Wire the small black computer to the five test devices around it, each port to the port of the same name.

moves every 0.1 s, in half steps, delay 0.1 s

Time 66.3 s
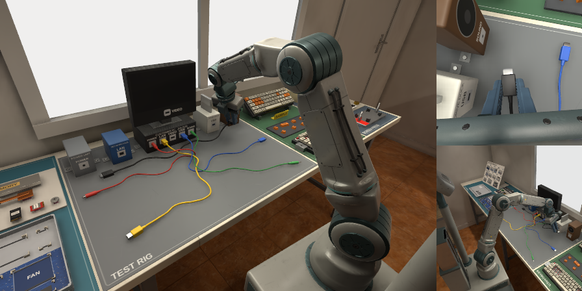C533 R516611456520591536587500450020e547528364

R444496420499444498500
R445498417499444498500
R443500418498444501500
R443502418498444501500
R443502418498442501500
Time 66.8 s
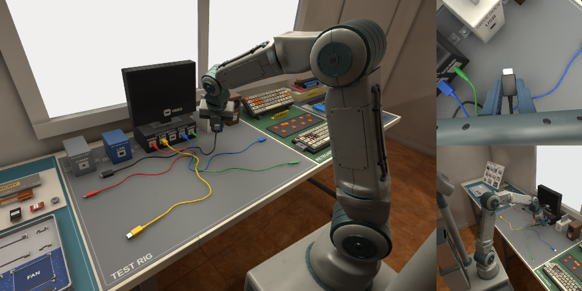C533 R501610434500591541600500501020e557522353

R436504426500442500500
R429510440500444500500
R422522468498450501500
R419532501498458501500
R424536526500466500500
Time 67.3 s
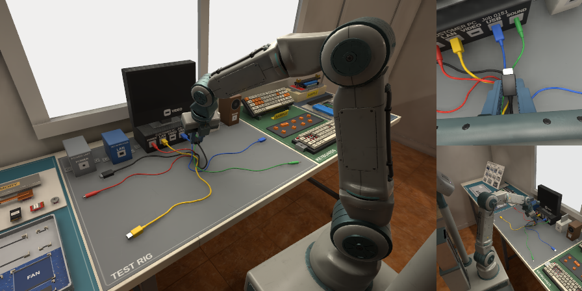C533 R481614422481592535588500547020e555522354

R435534536500474500500
R447526537501482502500
R455518536501488502500
R469510527
R487504515500498500500
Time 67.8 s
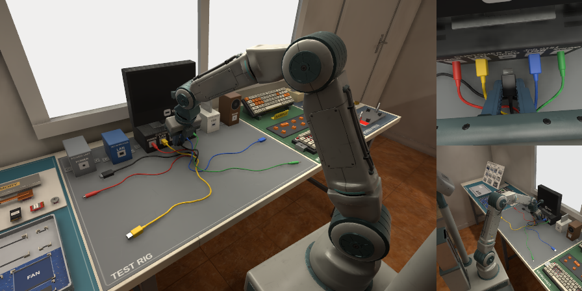C533 R467621431476592532580500560020e544529364

hold
R502498499
hold
hold
R498500505504500505500
R496498511507500506500
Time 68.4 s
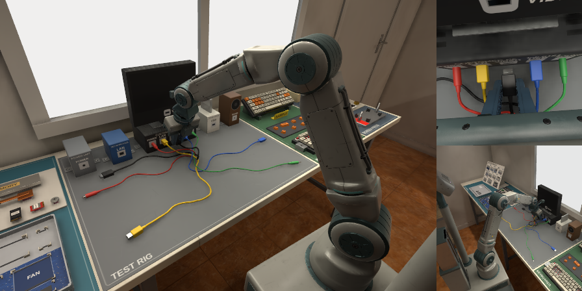C533 R467621432475591533579500561020e544530364

R494498511506500504500
R493498510
R492500510
R491498513
R488498517
